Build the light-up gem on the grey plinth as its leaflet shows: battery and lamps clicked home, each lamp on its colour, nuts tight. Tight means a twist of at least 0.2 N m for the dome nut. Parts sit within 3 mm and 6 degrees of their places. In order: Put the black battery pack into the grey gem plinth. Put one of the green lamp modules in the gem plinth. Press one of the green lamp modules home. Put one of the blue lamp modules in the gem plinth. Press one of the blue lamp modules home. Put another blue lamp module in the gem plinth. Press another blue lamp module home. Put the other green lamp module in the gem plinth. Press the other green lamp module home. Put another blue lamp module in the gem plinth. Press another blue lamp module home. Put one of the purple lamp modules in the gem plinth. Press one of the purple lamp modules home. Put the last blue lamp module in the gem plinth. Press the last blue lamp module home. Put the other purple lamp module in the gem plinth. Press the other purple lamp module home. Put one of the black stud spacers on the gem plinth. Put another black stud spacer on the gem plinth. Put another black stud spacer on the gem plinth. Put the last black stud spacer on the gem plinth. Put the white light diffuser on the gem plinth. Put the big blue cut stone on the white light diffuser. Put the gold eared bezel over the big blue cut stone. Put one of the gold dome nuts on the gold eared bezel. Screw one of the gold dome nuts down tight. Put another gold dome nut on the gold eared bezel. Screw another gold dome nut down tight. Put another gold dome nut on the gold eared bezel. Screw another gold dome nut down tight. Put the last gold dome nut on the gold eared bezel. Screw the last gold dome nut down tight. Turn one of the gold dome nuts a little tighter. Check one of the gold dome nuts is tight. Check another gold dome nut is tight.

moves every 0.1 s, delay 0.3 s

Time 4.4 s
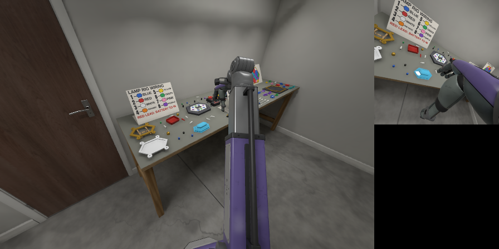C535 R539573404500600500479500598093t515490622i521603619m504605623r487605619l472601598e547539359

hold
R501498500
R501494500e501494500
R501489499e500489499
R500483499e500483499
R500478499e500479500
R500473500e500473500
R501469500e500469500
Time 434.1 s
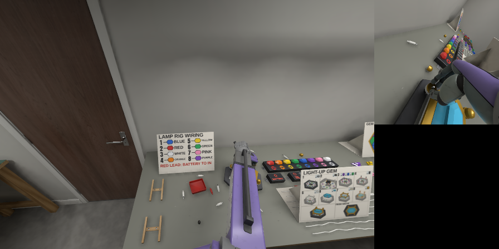C535 R609692401499600500600501505011t515534622i524560622m506560623r492532578l482532570e574638369

R500500500499559500500
R500499500499555501500
R500499500498537501500
hold
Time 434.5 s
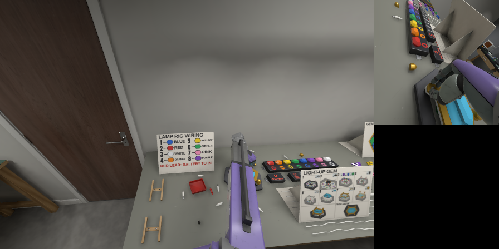C535 R609691401500600501575500434011t515535622i524560622m506561623r492532578l482532570e577639389

hold
R500500499500500500500
hold
hold
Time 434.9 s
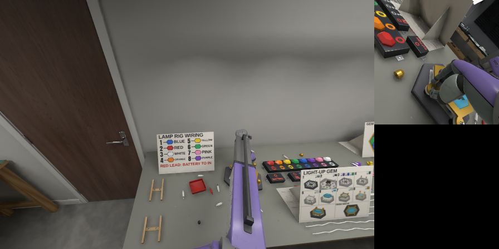C535 R609691401500600500541500409011t515535622i524560622m506560623r492532578l482532570e586639401

R500499500500497500500t500496500i500504501m500505500
R500499500500491500500t500492500i500508501m500510500
R500499500500474500500t500491500i500508501m500510500
R500499499500457500500m500505500
R499499498500446500500
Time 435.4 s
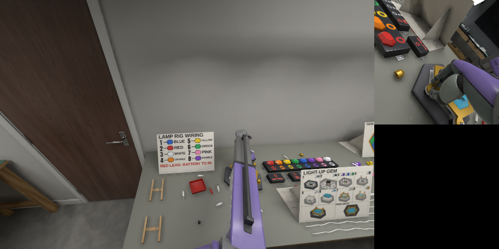C535 R609692401500600500542499409012t515534622i524561622m506561623r492532578l482532570e586639401

R499499498500443500500
R499499499501442500500
R500499499501442500500
R500498499501442499500
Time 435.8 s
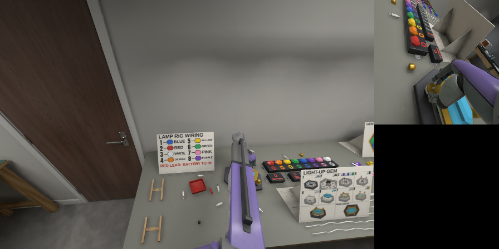C535 R610692401500600499585500447029t515526622i524569623m506570623r492532578l482532570e578639391

R500498499501442499500
R500499499501442500500
R500499499501443500500
R501499498502442500500
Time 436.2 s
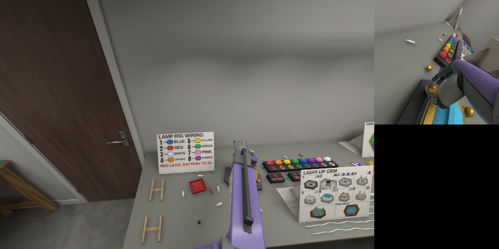C535 R609692401500600498598501521029t515525622i524569623m506570623r492532578l482532570e574638371

R502499498502442500500
R502499499501443501500t498499500
R501500500501443501500
R501499500501442501500
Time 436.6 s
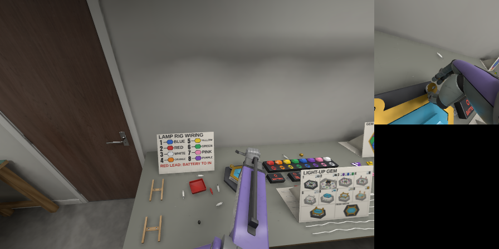C535 R609692401500600498556501583028t516526622i524569623m506570623r492532578l482532570e583638356

R501499500501441501500
R501499500501441502500
R501499501500441502500
R501499500500442502500t501500500
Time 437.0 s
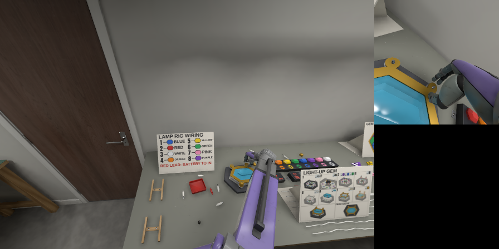C535 R609692401501600498493502600029t515526622i524569623m506570623r492532578l482532570e600638354

R500499500500445502500
R500499500500463502500
hold
hold
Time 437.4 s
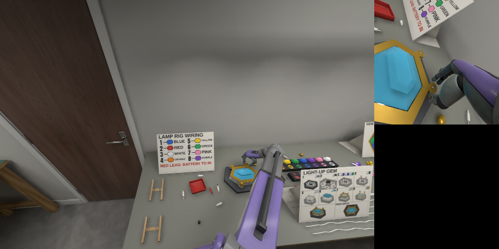C535 R609692401501600500420501560029t515525622i524569623m506570623r492532578l482532570e616638366

hold
Rt500502500i500494500m500498500
R500499500500501500500t500505500i500491499m500495500
Rt500505500
Rt500505500m500495500
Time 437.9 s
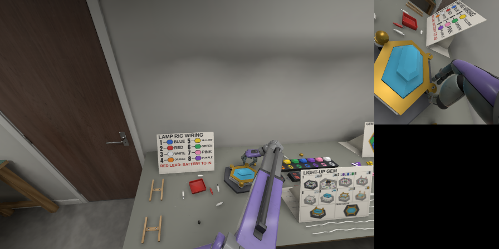C535 R609692401500600500408500539029t515525622i524569623m506570623r492532578l482532570e621639374

R499499499500503500500t500505500m500495500
R499499499500508500500t500504500
R499500499500525499500t500504499i499498500r500499499
R500500499500542499500t499501500i499500500
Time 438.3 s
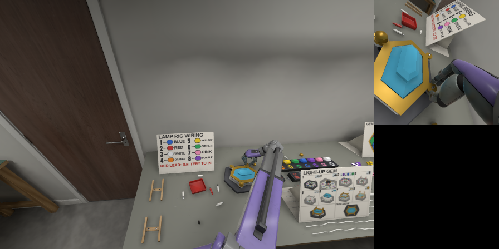C535 R609692401500600500408500540017t515530622i524560622m506565623r492532578l482532570e621639373

R500499499500554500500t500502500i500499500m500499500
R500498499501558500500t500506498i500496499m500496499r500500498l501500498
R499499499501559499500t500501500i501501500m500499500r499500500l501500500
R499499499501558499500t500499500m500498499l500500501
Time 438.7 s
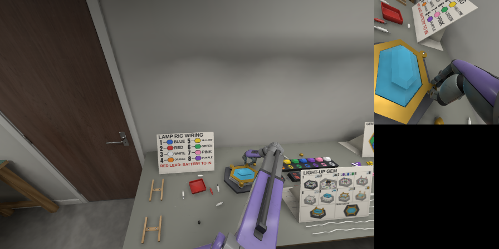C535 R609692401500600499424501565010t515535622i523559622m506561623r492531578l482532570e617639366

R499499499501557499500
R499499499501557499500t500499501i500504501
R499499499500558499500t501505498i499501500m500496498r500500498l501500499
R499499500500558499500t501510496i499497499m500492497r501499496l502499496
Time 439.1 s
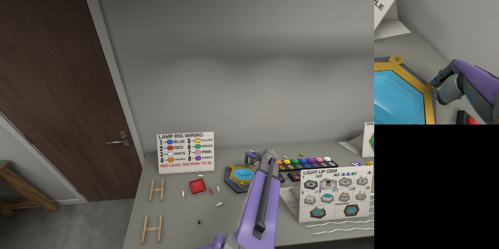C535 R610692401500600499490501600008t515537621i524559622m506561623r491531578l482532570e602638354

R498499501500558498500t501507497i499497499m500494498
R499499501500558498500t500503499r500499496l502499496
R500499501500558498500r500499496l501500497
R501499501499558498500t501501500i500501500m500501500r500499496
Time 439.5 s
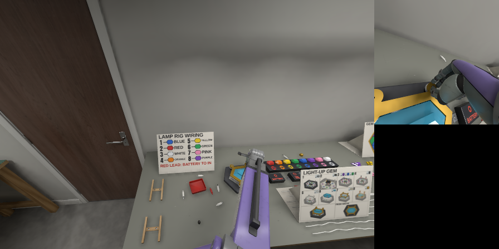C535 R609692400498600499561502579004t516540620i523561622m506558622r491531577l482532569e585638355

R501499501499558498500r500499496l500500498
R501499501499558499500t500493503i501499500m500505502r500501503l500500503
R501500500499558500500t500492503m500504502r500501503
R501500500499559500500t500492502i500498500
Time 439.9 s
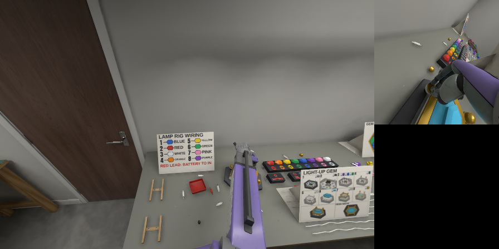C535 R609692401499600501599501514001t515541620i523559622m506556621r492530573l483531564e574638369

R500499500499558500500t501496501i500500501r499501503l500501502
R500499500498555500500t501499500i500502501l500501502
R500499500498537500500t500502499l500501502
Rl500501502
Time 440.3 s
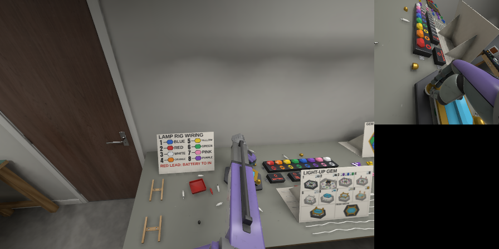C535 R609692401500600501581501442009t514534622i524558622m506560623r492530575l483531567e577638389

Rl500501502
Rt500501500l500501502
R500500500500500501500
hold
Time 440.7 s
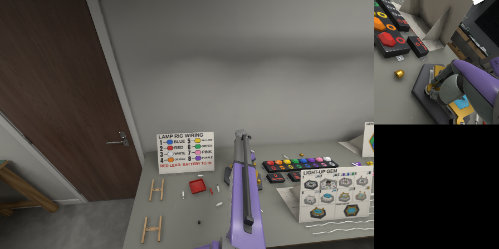C535 R609691401501600500542500409011t515534622i524560622m506560623r491531578l482532568e585639401

hold
R500499499500497500500t500496500i500503500m500504500
R500499499500491500500t500493500i500507501m500509500
R500499499500474500500t500491500i500509500m500511500
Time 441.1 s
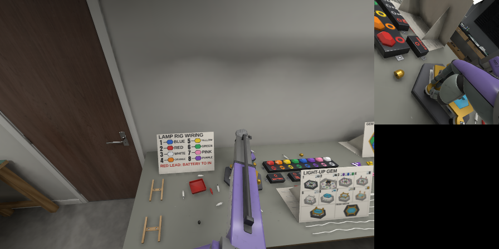C535 R609692401500600500541500409010t515535622i524560622m506560623r491531578l482532570e586639401

R500499499500457500500i500507500m500506500
R499499499500446500500
R499499499501442500500
R499499499501442499500
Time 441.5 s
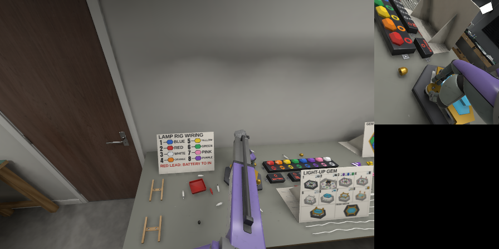C535 R610692401500600499560500420025t515528622i524567624m506569623r491531578l482532570e583639399

R500499499501442499500
R500499499501442499500
R500498499501442500500
R500498498501442500500
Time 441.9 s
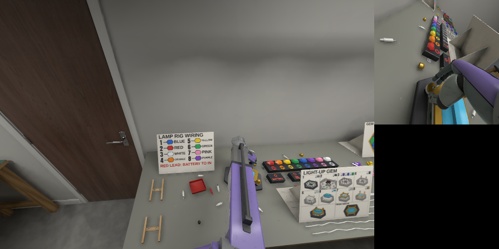C535 R609692401499600499598500482029t515526622i524570623m506570623r491531578l482532570e574639381

R500499498501442500500
R501499498502442500500
R502499499502442500500
R502499499501442500500
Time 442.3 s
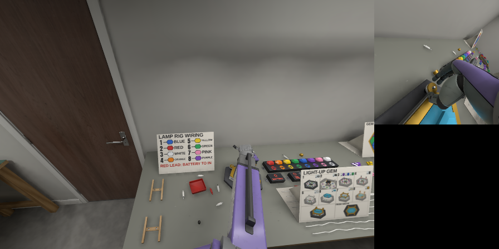C535 R609692401500600498583501556029t515526622i524570623m506570623r491531578l482532570e577638362

R501499500501442501500
R501499500501442501500
R501499500501442502500
R501499500501442502500
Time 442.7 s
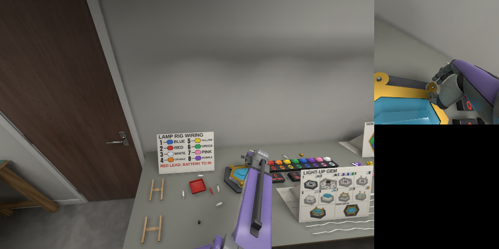C535 R609692401501600498521502598029t515526622i524570623m506570623r491531578l482532570e591638353

R501499501500442502500t499499501
R501499500500442501500
R500499500500446501500
R500499500500463502500
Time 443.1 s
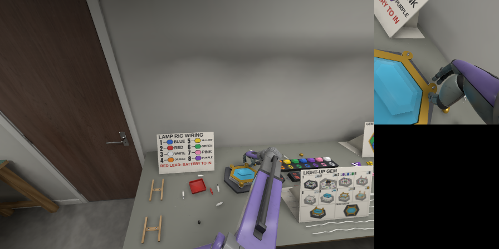C535 R609692401501600499447501585029t515526622i524570623m506570623r491531578l482532570e609638358

R500499500499483502500t500500499
R500499500499496501500
hold
hold
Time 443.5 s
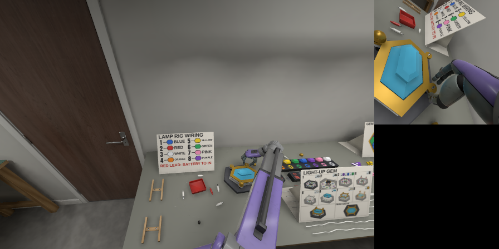C535 R609692401500600500409500541030t515525623i524570623m506570623r491531578l482532570e620639372

Rt500503500i500497500m500497500
R500499499500501500500t500507500i500494500m500495500
Rt500510500i500493500m500495500
R500499499500501500500t500504500m500495500
R499499500500502500500t500503500i500495499m500495500
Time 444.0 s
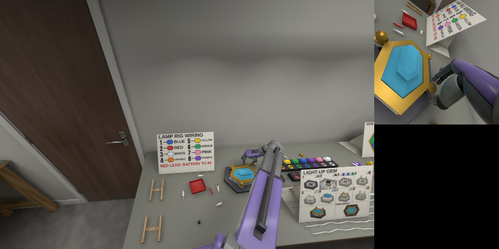C535 R609692401500600500408500539029t515525622i524569623m506569623r491531578l482532570e621639374

R499499500500508500500i500498500m500498500
R499499499500525500500t501507498i499497500m500497499r500499497l501499499
R500500499500543500500t500501500i500499500m500499500r501500500l500500501
R499499499500554499500t500503499i499500500m500498499r500500499
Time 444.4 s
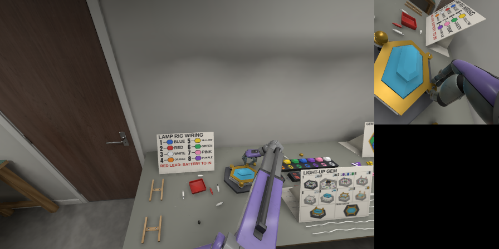C535 R609692401500600500409500541014t515533622i524562623m506563623r491531578l482532570e621639373

R499499499501558499500t501507498i500497500m500495499r500499497l501500499
R499499499501558499500t501513495i499494498m500492497r500499496l502499496
R500499499501558499500t501511496r500499496
R499499500501558499500t499494503i501503501m500504502r500501502l500501502
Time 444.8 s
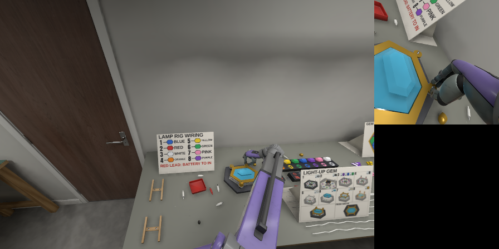C535 R609692401500600499437501578009t515536621i523560622m506560622r492531578l482532570e614639363

R499499500501558499500t500491504i501503501l500501502
R499499501501558498500t500490504
R499499501500557498500t500494502i500502501l500501502
R498500501500557498500t500495501i500501500
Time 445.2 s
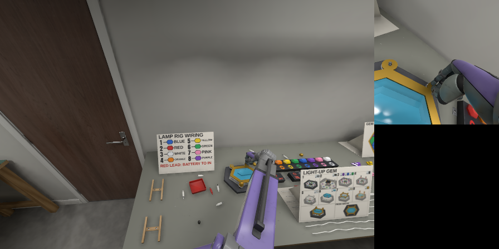C535 R610692401499600498499502600000t515542619i523556621m506553620r492530575l483531566e597638353

R499500501500558498500t501497500
R500500500500559498500
R501500501500558498500l500500501
R500500500499558499500t501500500
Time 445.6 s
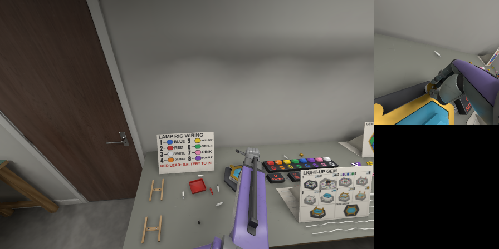C535 R609691401499600499575502566011t514534623i524560622m506560623r491532578l482533569e581638358

R500500500499558499500t500502500
R500499500499558500500t500503499
R500499500499559500500m500501500
R500500500499558500500
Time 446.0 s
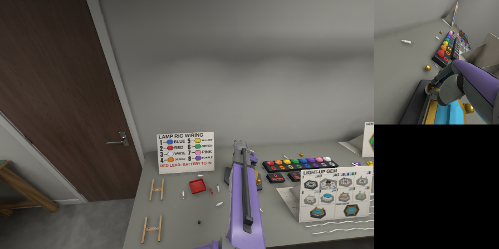C535 R609692401499600501600501495012t515532623i524560622m506560623r491532578l482533570e574638374

R499500499498555500500
R497500498498537501500m499497499
Rm497496498
Rm497495498
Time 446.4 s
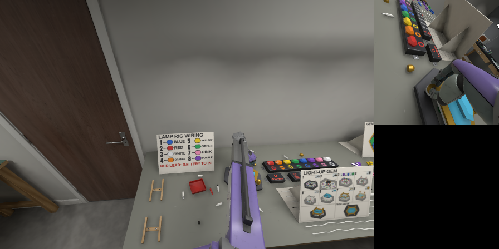C535 R610691401501600501568501427011t515535622i524560622m508563624r491532578l482532570e580638394

R497499497m498498499
Rm500500501
hold
hold
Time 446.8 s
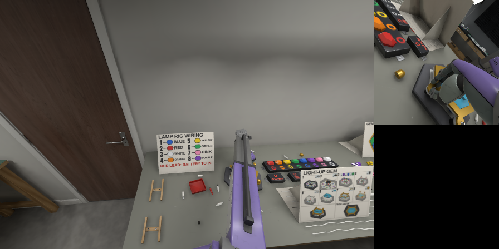C535 R609692401500600500542499409010t515535622i524560622m506560622r491532578l482532570e585639401

hold
R501500499
hold
hold
R500499500t500504499i500502500m500498499
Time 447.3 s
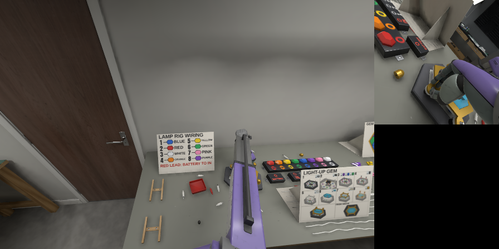C535 R609691401500600499542499409010t515535622i524560622m506560623r491532578l482532570e586639401

Rt501507498i500501500m500496498r500499496l501499498
R500499500500499500500t501506498m500497498r500499497
R500499499500496500500t500497500i500504501m500504500r500499498l500500499
R500500499500484500500t500489501i500507501m500511501r500500501l500501502
R500500499501465500500t500487502i500508501m500512502
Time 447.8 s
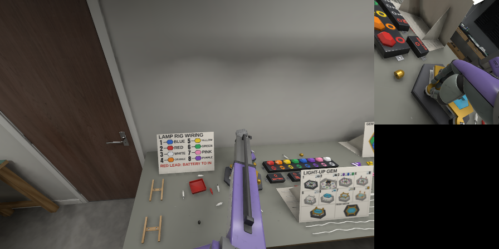C535 R610691401500600499542499409007t515538621i524561622m506558622r491531578l482532570e586639401

R499499499501450500500t500490501i500505500m500508501
R500499498500443500500m500505501
R500499498500442499500l500500501
R500499499501441499500
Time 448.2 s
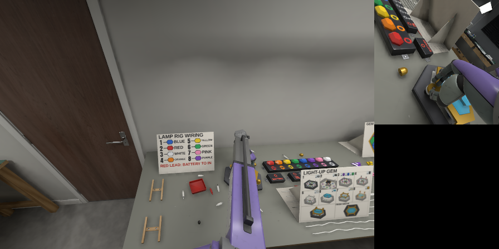C535 R610692401500600500559500420021t515530622i524567623m506565622r491531578l482532569e582639398

R499498499501442499500
R500498499501442500500
R500499499501442500500
R500499499501442500500
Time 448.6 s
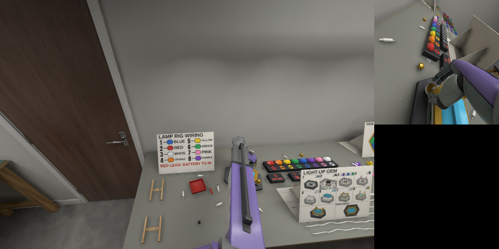C535 R610692401499600499599500483029t515525622i524569623m506570623r491531578l482532570e574639379

R500499499502443500500
R501499499502443500500
R502499499502442500500t499500500
R502499499501442500500
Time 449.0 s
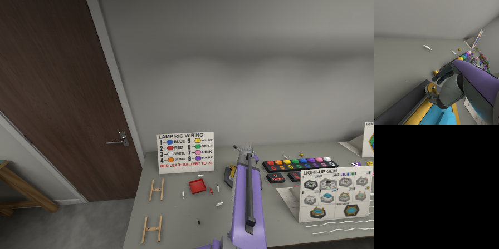C535 R609692401500600498583501556029t516526622i524569623m506570623r491531578l482532570e579638361

R502499499501442501500
R501499500501441502500
R501499500501442502500
R501499500500442501500
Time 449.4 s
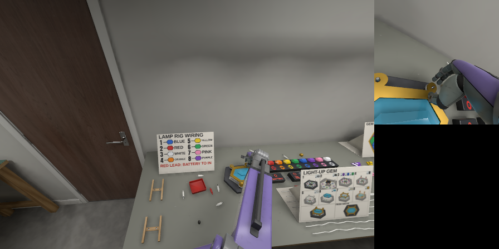C535 R609692401501600498531501595029t516526622i524569623m506570623r491531578l482532570e593638353

R501499500500442501500
R500499501500442502500
R500499501500453502500
R500499500499473501500
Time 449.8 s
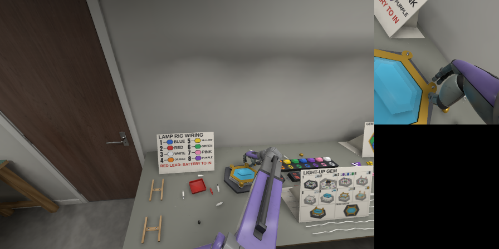C535 R610692401502600499448501585029t515526622i524569623m506570623r491531578l482532570e611638360

R500499499499491501500
hold
hold
R500499500
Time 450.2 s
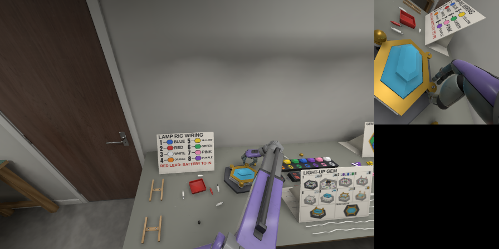C535 R610692401501600500408501540029t515526622i524569623m506570623r491531578l482532570e621639373

hold
R499499500
R498499500
hold
hold
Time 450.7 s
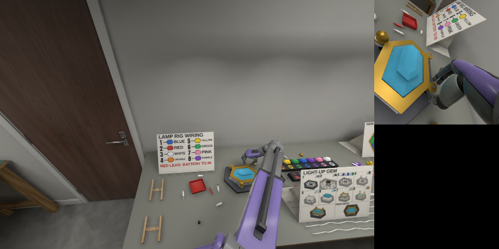C535 R610692401500600500408500539029t515526622i524569623m506570623r491531578l482532570e621639374

hold
Rt500501500i500499500m500498500
R500499499500501500500t500504500i500495500m500494500
hold
Rt500504500i500495500m500494500
R500499500500502500500t500504500i500495499m500495499
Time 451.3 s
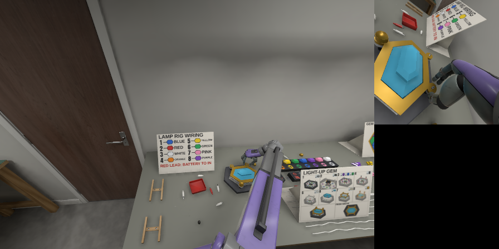C535 R609692401500600500408500539028t515526622i524569623m506569623r491531578l482532570e621639374

R500499500500508500500t500504500
R499499500500525499500t500504500m500498500
R499500499500543499500t500501500i500502501
R499499498501554500500t500505498i500499500m500497499r500500498l501500499
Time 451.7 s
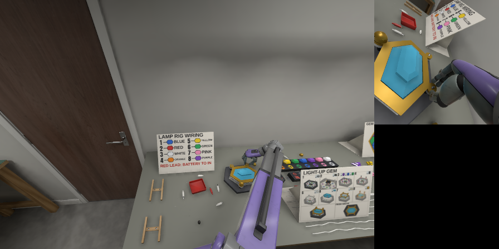C535 R609691401500600499409500542015t515531622i524562623m506561623r491531578l482532570e621639373

R499499498501557500500t500501500i500501500m501500500r500501500l501500501
R499499499501558499500i500501500m500499499r499500500
R499499500501558499500t500504499i500499500m500498499r500500499l501500500
R500499499501558499500t501508497i499497499m499496498r500499496l501499497
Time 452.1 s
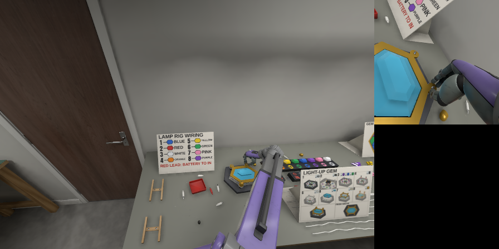C535 R609692401500600499445501583010t515535621i524561623m506560623r491531577l482532570e614638363

R499499500501557499500t501509497i499496499m500495499l502499496
R499499500500558498500t501507497i499496499m500496499r500499496l502499496
R498498501500558498500r500499496l502499496
R499498501500558498500t501504499i500499500r500499496l501499496
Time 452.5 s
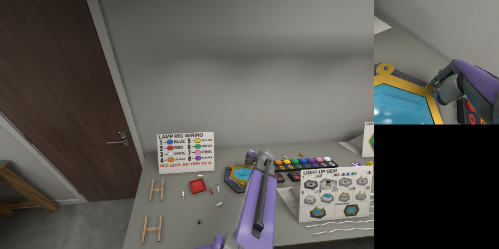C535 R610692401499600499518501598003t516540620i523560622m506557621r491531576l482531568e597638353

R500499501500558498500t500500501i501502501m500501501r500499496l501500498
R501500501500558498500t500499501i501502501r500499496l500501499
R501500501500558498500t500491503i501503501m500506502r500501503l499501504
R500500501499558498500t500491503r500501503
